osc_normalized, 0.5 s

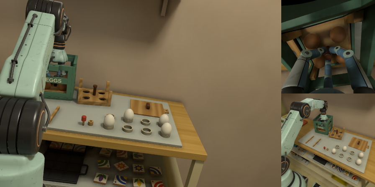R 607 59 76, -6 0 -100, 61 79 -4, 8, tips 0 -12 146, 10 6 146, -10 6 146. Base. Camera -518 -192 488, 93 -13 -35, -7 -98 18

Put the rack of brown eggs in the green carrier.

[0.001, 0.000, -0.008, 0.000, 0.000, 0.000, 0.71, 0.000, -0.147, 0.054, 0.160, 0.104, 0.080, -0.151, 0.091, 0.071, 0.000, 0.000, 0.000]
